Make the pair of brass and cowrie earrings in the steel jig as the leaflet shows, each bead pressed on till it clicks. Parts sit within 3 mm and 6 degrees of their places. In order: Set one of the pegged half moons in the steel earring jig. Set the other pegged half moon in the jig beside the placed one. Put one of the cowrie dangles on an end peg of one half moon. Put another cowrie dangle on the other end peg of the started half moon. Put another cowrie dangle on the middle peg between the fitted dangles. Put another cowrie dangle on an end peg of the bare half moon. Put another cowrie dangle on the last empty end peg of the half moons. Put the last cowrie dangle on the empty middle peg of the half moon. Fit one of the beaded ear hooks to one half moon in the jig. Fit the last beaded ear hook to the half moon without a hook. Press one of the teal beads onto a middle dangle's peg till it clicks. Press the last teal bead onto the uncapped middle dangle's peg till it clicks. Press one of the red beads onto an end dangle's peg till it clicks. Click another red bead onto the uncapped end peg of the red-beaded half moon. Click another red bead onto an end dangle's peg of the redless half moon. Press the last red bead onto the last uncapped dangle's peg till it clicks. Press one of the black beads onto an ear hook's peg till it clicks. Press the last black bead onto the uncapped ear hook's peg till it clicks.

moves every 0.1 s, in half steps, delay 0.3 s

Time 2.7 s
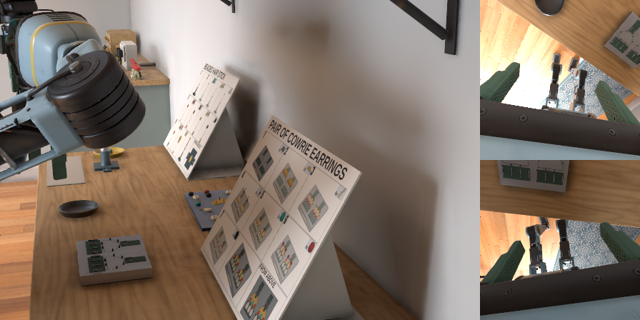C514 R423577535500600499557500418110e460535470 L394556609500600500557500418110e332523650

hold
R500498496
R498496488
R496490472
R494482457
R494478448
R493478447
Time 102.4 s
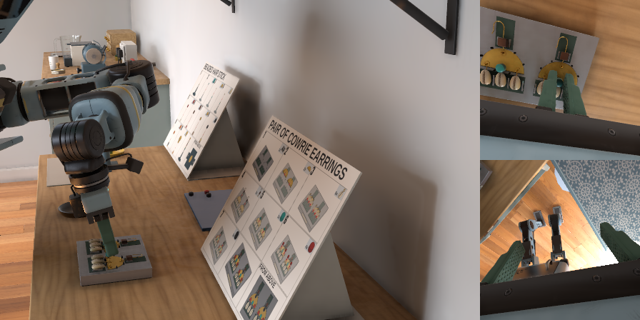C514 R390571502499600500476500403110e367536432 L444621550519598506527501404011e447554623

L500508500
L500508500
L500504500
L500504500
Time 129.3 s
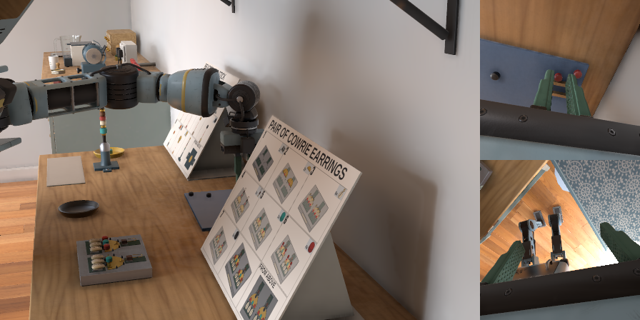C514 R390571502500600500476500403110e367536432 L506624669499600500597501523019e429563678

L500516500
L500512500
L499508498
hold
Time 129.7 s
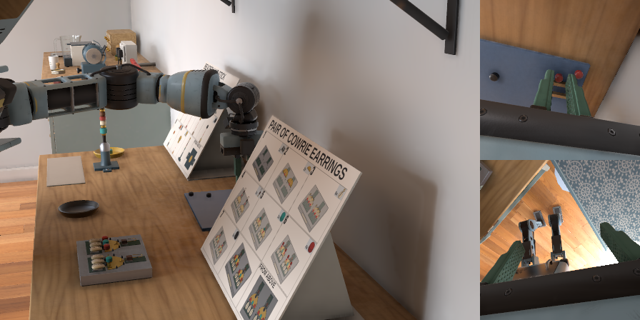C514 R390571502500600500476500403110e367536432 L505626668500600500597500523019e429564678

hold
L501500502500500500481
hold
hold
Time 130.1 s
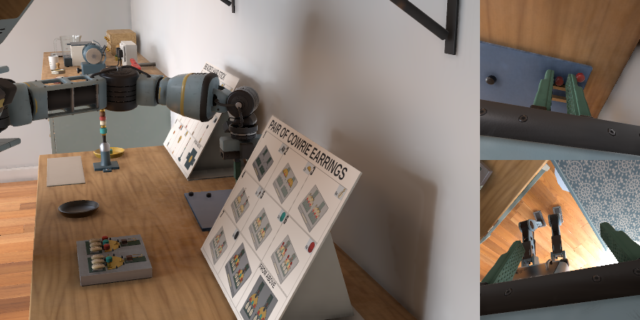C514 R390571502500600500476500403110e367536432 L505627668500600500597500523019e429564679

hold
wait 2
L500494500
L498482497
L493466488500502500500
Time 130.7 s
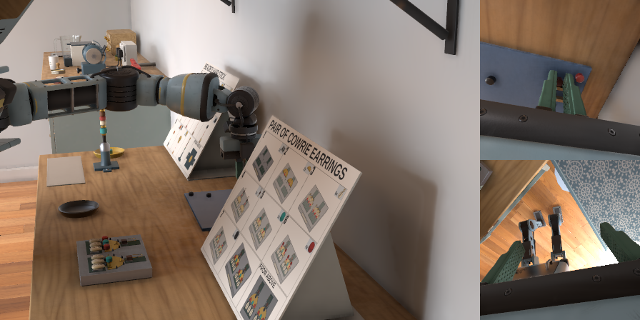C514 R390571502500600500476500403110e367536432 L505627668500600500597500523011e429564678

L486454476500506500500e493474508
L473458453500510500500
L460470430500514500500
L452484415501518502500
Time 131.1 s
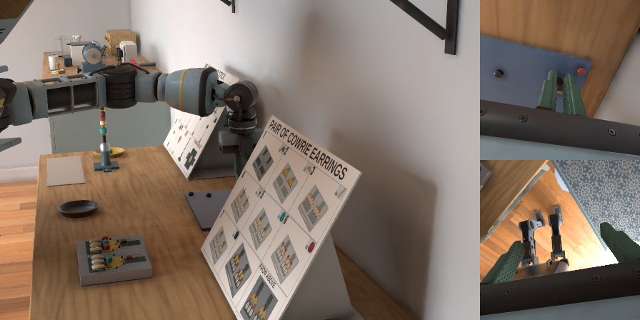C514 R390571502499600500476500403110e367536432 L504622666500600500598500522011e428563679

L445492403498522501500
L442500397498522501500
L442502397498522501500
L443500396498522501500e512490489
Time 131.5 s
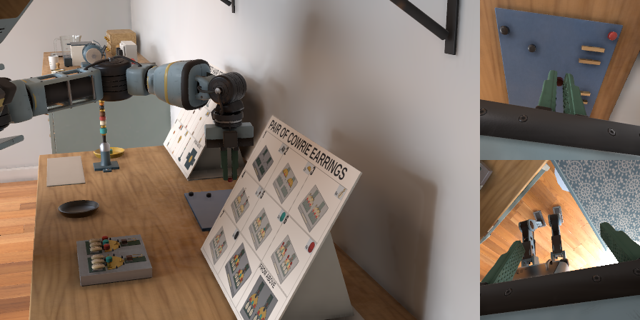C514 R390571502499600500476500403110e367536432 L495616650500600501600500510011e425559682

L442500397501522502500e518488478
L443500399500522500500e524490473
L443502399498522501500
L444500398498522501500
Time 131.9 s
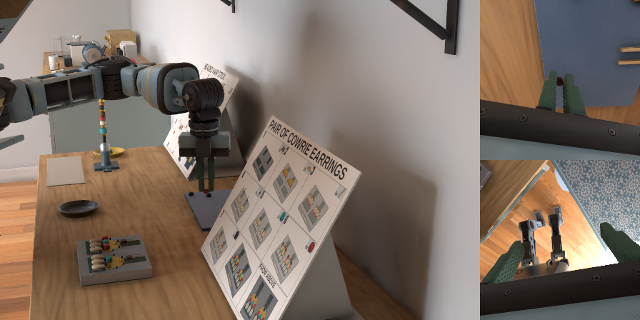C514 R390571502500600500476500403110e367536432 L482616628500600500600500493011e425558682

L444500398498522501500
L443500399500522500500e538490442
L443500399500522500500e537486435
L443498396498522501500e537488428
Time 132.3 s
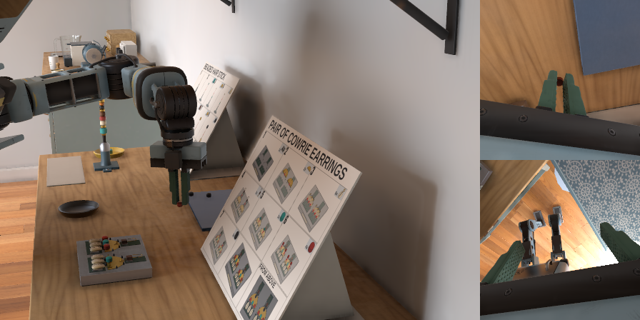C514 R390571502499600500476500403110e367536432 L470616605500600500597500476011e431557675

L444500398498522501500e535492420
L444506401500522500500e531494413
L445510403500520500500
L451514410498518501500
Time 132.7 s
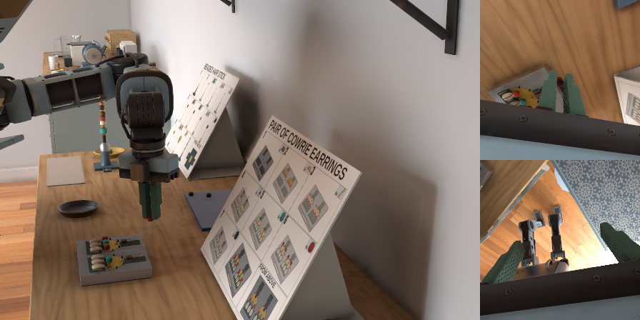C514 R390571502499600500476500403110e367536432 L457616582500600500591500460011e439554660

L461518428498516501500
L473516453500510500500
L484510472500506500500
L493506488
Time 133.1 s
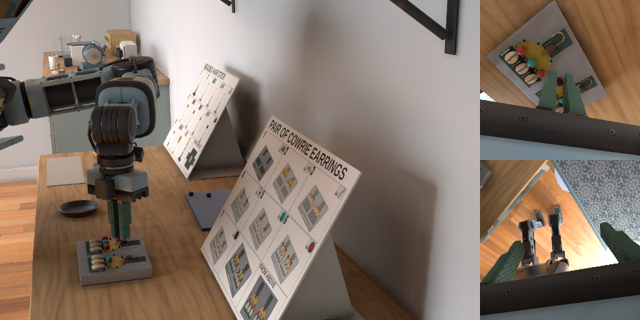C514 R390571502500600500476500403110e367536432 L445619562500600500584500446011e446554641

L498502497
hold
hold
L500504500
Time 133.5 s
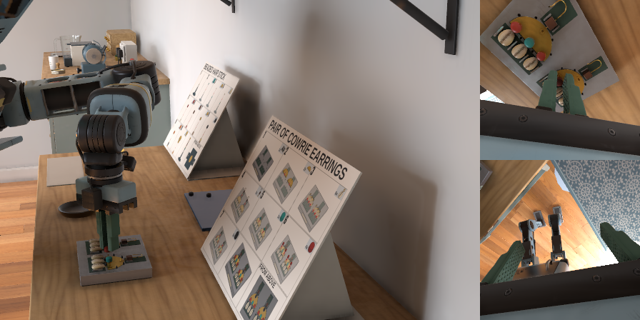C514 R390571502500600500476500403110e367536432 L442621556500600500582500443011e447556633

L500508500
L500508500
L502504499
L502504499
L500506500
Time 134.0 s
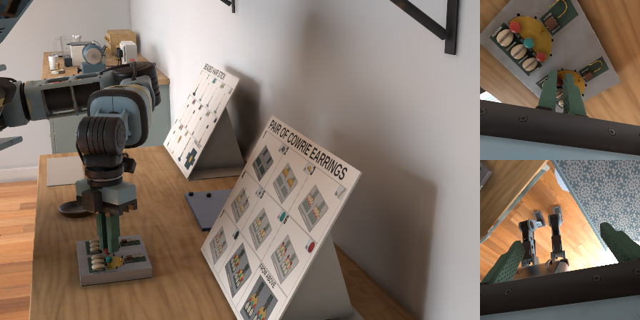C514 R390571502500600500476500403110e367536432 L442622556500600500582500443011e447556633

L498510501
L500514500
L500516500
L500520500
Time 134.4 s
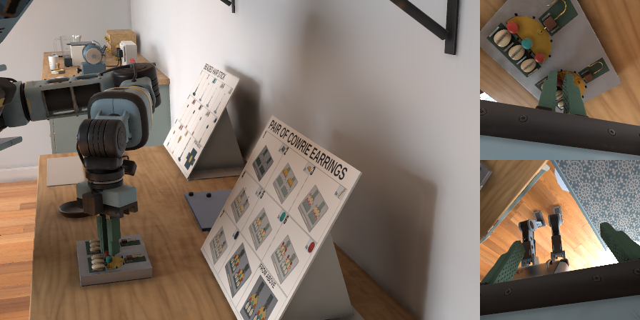C514 R390571502500600500476500403110e367536432 L442623556500600500582500443011e447557633

L500524500
L500526500
hold
hold
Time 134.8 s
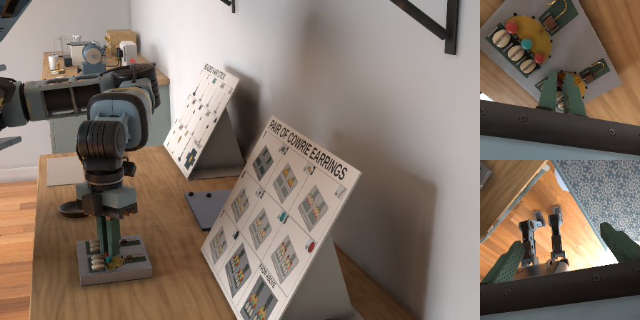C514 R390571502500600500476500403110e367536432 L442624556500600500582500443011e447557633

L500516500
L500508500
L500504500
L500500500
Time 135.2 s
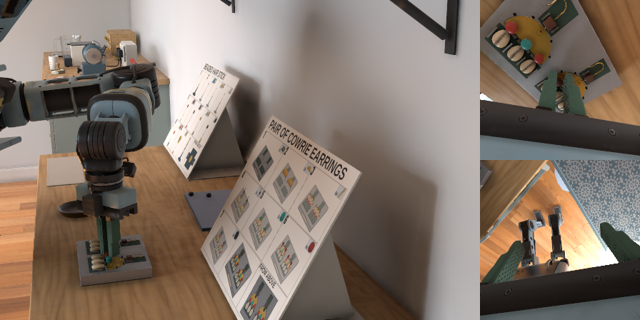C514 R390571502500600500476500403110e367536432 L442624556500600500582500443011e447558633

hold
hold
L500500500
L500498500
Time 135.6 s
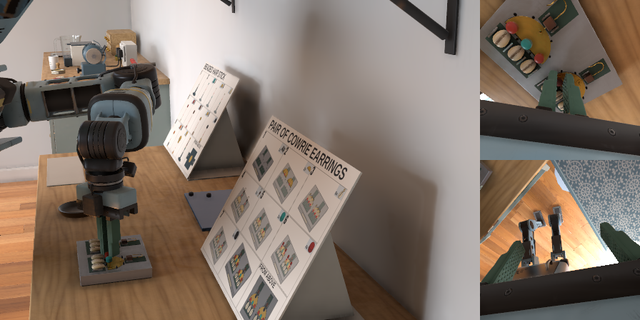C514 R390571502500600500475500403110e367536432 L442624556500600500582500443011e447558633

hold
hold
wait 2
L500502500500500500510
L500502500500500500505
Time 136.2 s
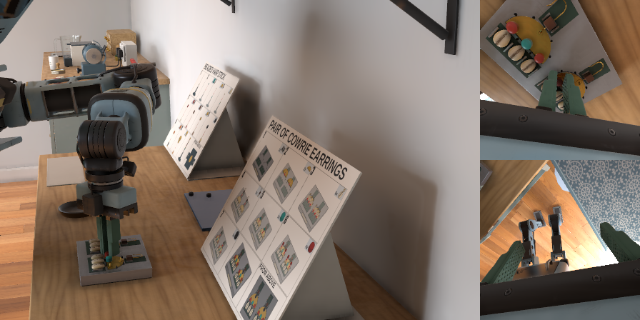C514 R390571502500600500476500403110e367536432 L442624556500600500582500443011e447557633

hold
hold
hold
hold
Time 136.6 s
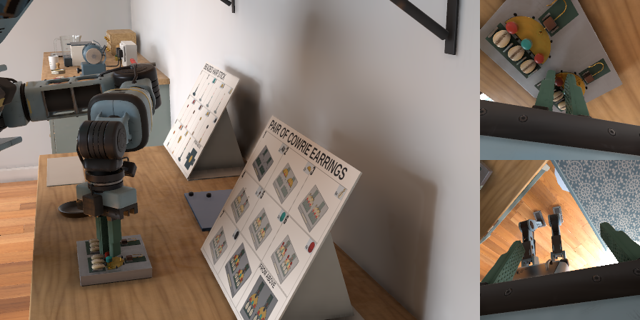C514 R390571502500600500476500403110e367536432 L442624556500600500582500443016e447558633

L500494500
L501486502
L507478512e496480514
L515476526502502499504
L529478548
L542484570503504498500
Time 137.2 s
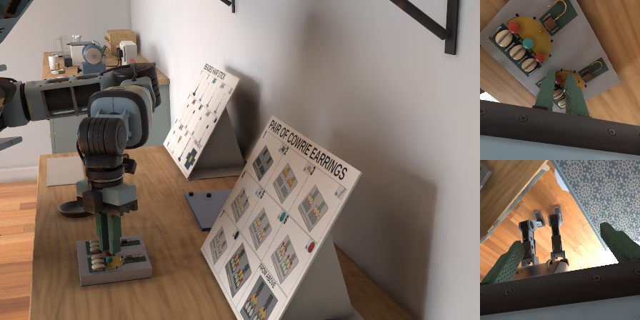C514 R390571502500600500476500403110e367536432 L442622556500600500582500443016e447557633

L554492591505504497500
L560498602505506497500
L562500605504506495500e471502583
L564500604504506495500e468500578
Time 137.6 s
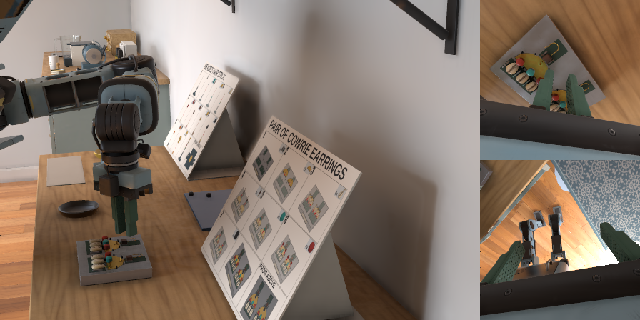C514 R390571502500600500476500403110e367536432 L450617569501600502581500441020e445554643

L564500604505506497500e466504570
L564502604505504497500e467506563
L564500604504504495500e465504556
L562500605504506495500
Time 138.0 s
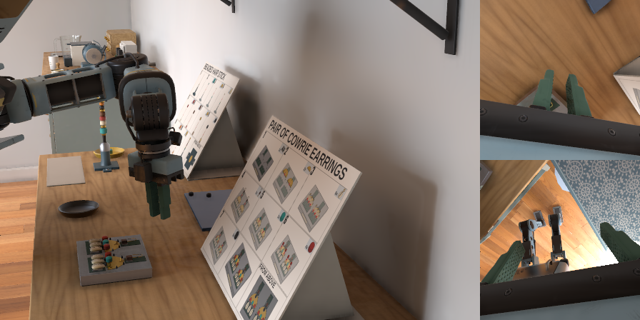C514 R390571502500600500476500403110e367536432 L464617592504600505578500437020e439555661

L562500605505506497500
L564500604505506497500
L564500604504506495500
L564500604504506495500
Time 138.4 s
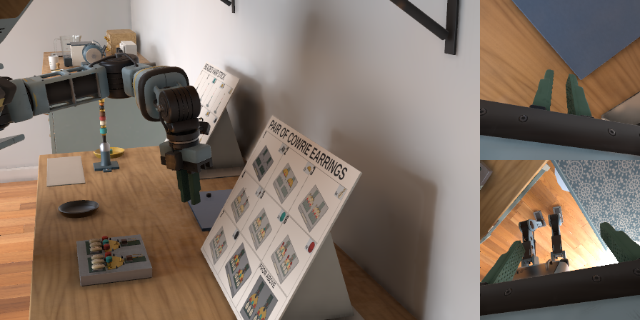C514 R390571502500600500476500403110e367536432 L478617616507599508575500434020e431556674

L564500604504506495500e488500516
L564502604506504494500e493498508
L564508604506504494500e498506501
L563516602504506495500e507508496
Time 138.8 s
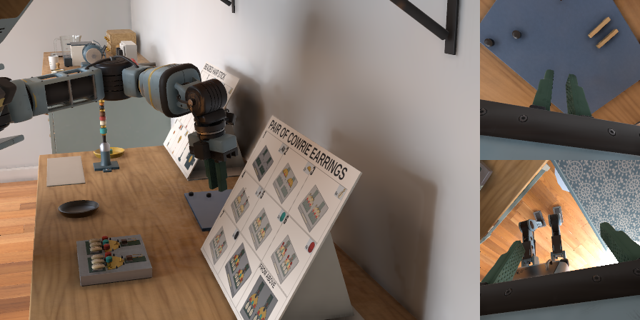C514 R390571502500600500476500403110e367536432 L492617639510599510572500431020e426559681

L556522590502506496500
L546524573502504496500
L532520548502502496500
L520516528503502498500
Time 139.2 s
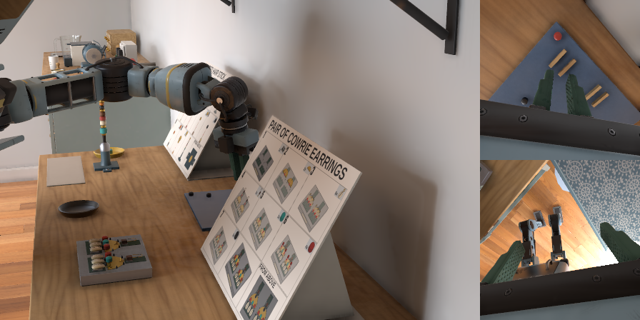C514 R390571502500600500476500403110e367536432 L506620662513598513570500428020e426559682

L510508510
hold
hold
hold
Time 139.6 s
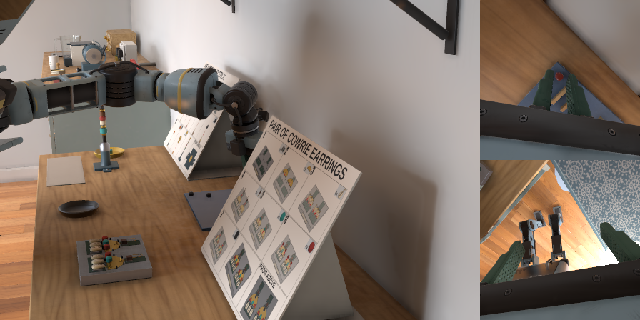C514 R390571502500600500476500403110e367536432 L512624672514598514568501427020e428562679

L500500500
L501504502
L501510502
L501514502
L501514502
L500510500
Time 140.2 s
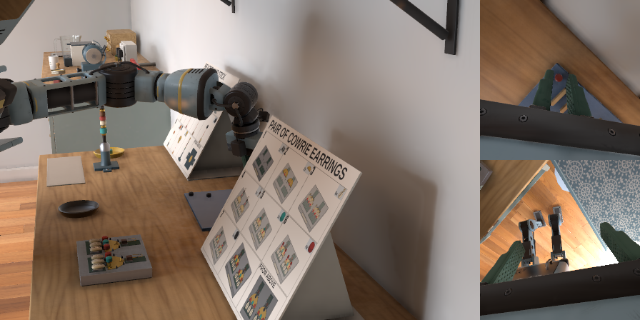C514 R390571502500600500476500403110e367536432 L512624672515598515568501427020e428562679

L500506500
hold
hold
L500500500500500500480
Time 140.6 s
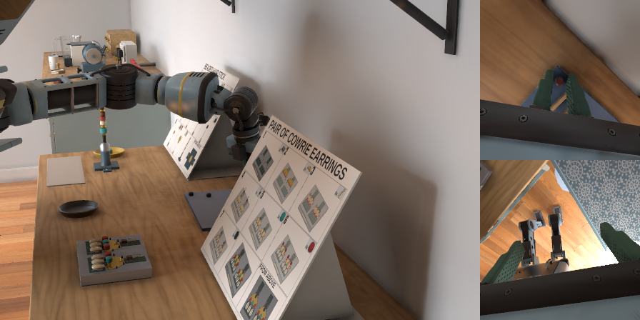C514 R390571502500600500476500403110e367536432 L513627672515598515568501427020e429563679

hold
hold
hold
hold
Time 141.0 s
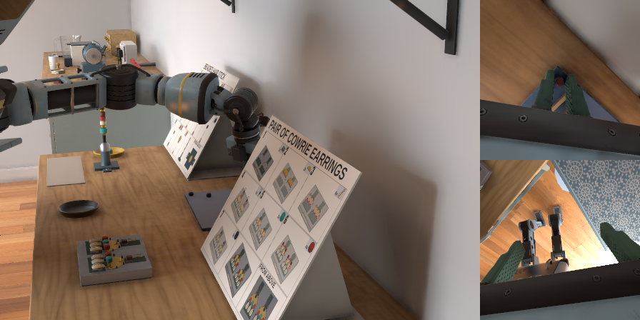C514 R390571502500600500476500403110e367536432 L513627673515598515568501427011e429563679

hold
L500492500
L499482498
L495466487500504500500
L487456473500508500500
L474458450500512500500
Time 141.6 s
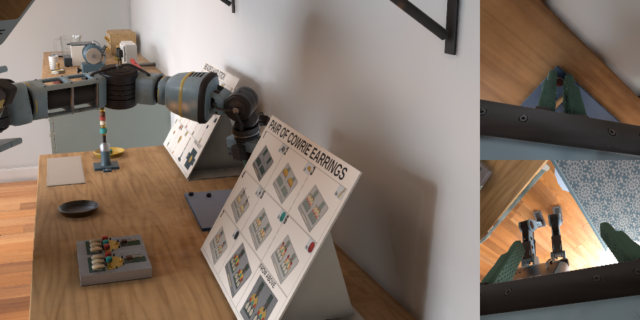C514 R390571502500600500476500403110e367536432 L513626672515598515568501427011e429563679

L461470428500518500500
L453484409500524500500
L447494399498528501500e492490509
L445500395498528501500
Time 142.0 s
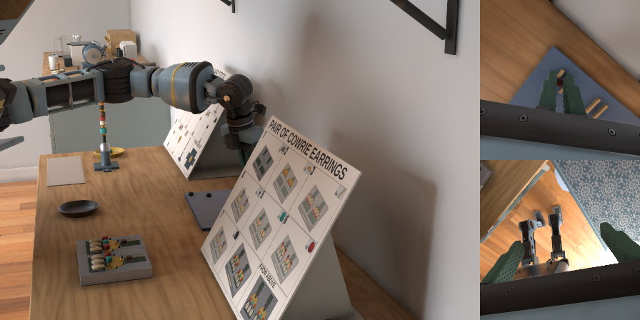C514 R390571502500600500476500403110e367536432 L508618664516598513563500422011e426560681

L444502394498528501500
L443504392501528502500
L446500393501528502500
L447500394498528501500e523490476
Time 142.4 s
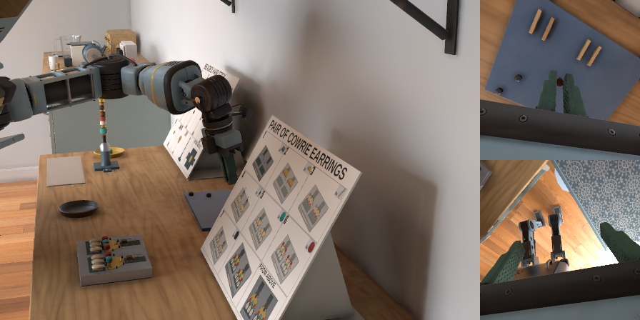C514 R390571502499600500476500403110e367535432 L497616642519598510545500411011e424558683

L444500394498528501500e524488466
L444500394500528500500e528488461
L446500393500528500500e533490453
L447498394498528501500e534488446
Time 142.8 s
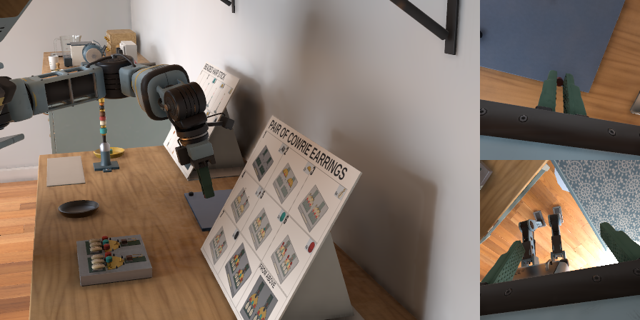C514 R390571502500600500476500403110e367535432 L484616618520598506525500403011e427557679

L447500394498528501500
L445500395500528500500
L444500394500528500500
L444502394500528500500
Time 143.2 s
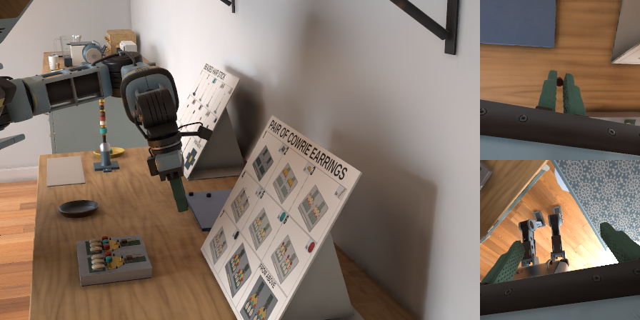C514 R390571502499600500476500403110e367536432 L472616595521598501504500400011e435554669

L447502394500528500500e529492413
L447504394500528500500e524492408
L446510397498528501500e517498405
L453516409499524503500
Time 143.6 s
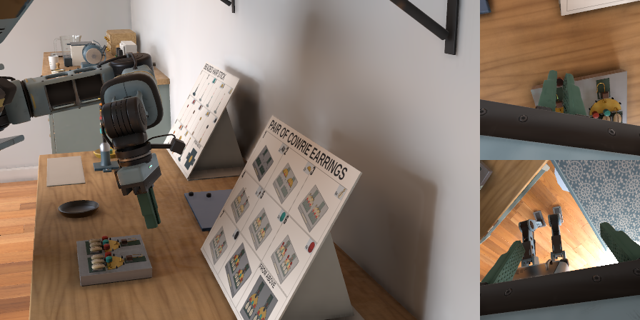C514 R390571502500600500476500403110e367536432 L460617571521598497482501402011e442553652

L463516427500520500500
L473514449500514500500
L485510469498508501500
L494506485
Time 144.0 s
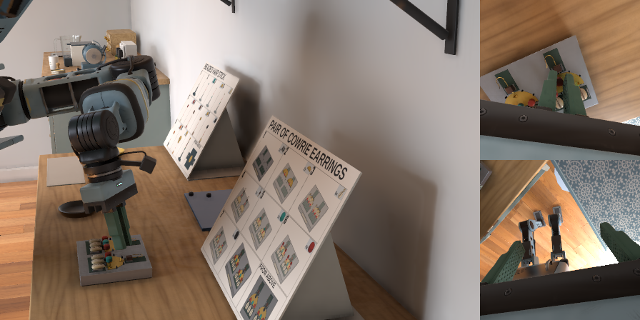C514 R390571502499600500476500403110e367536432 L449619550519598494463501407011e447553632

hold
hold
hold
L499504503
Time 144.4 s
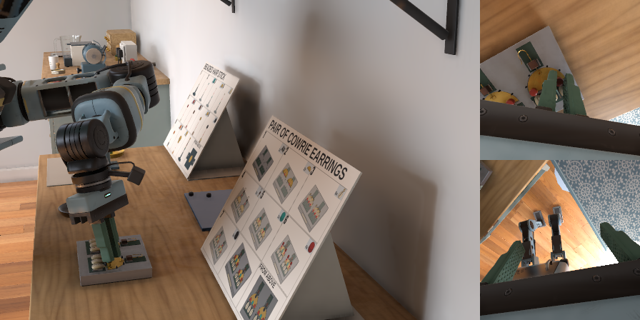C514 R390571502500600500476500403110e367536432 L445621543518598492458500409011e447555624

L498508501499502498500
L500508500
L500504500
L500504500
L500506500
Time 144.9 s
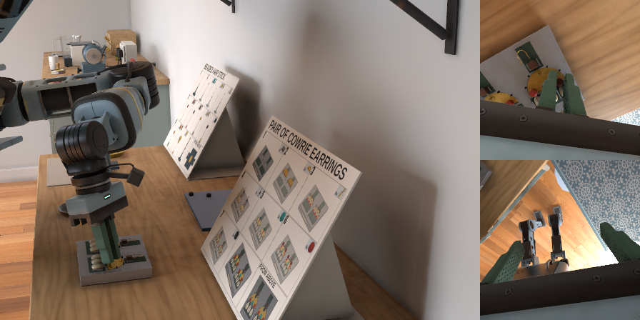C514 R390571502500600500476500403110e367536432 L445622544519598491458500409011e447555624

L500510500
L500512500
L502516499
L502520499
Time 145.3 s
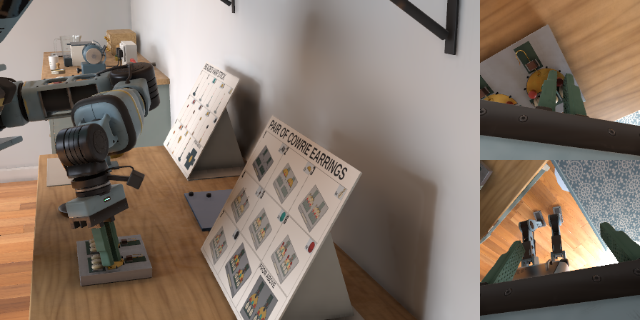C514 R390571502500600500476500403110e367536432 L445623544519598491458500409011e447556624

L503524501
L503526501
hold
L503522501
